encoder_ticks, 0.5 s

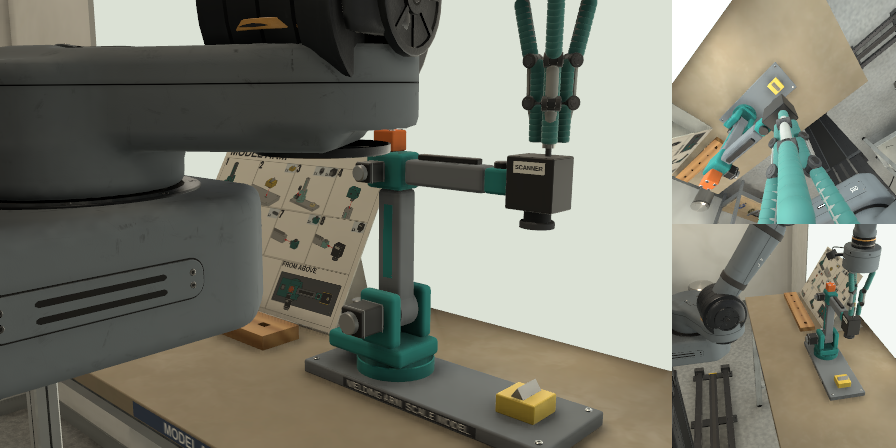R joints 57 -68 28 78 -26 88 -14, 539 -55 328, 0 0 -100, -1 -100 0, 12. Torso joints 861. Base. Camera -136 -424 373, 69 70 -19, 71 -71 -1
2699,1271,2370,2933,1756,3047,1886,12,861,0,0,2048

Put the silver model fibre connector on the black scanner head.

2708,1261,2380,2946,1767,3019,1898,9,861,0,0,2048
